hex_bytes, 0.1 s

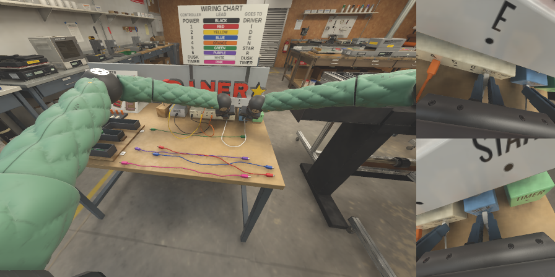R 237 460 788, -5 76 65, 98 17 -13, 12. L 121 460 806, 22 76 61, 98 -17 -13, 12. Base. Head 8 38. Camera 1372, 0 62 78, 100 0 0

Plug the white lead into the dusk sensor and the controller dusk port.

8037FB804800800800FFF800800800800800800FFF800800800800800
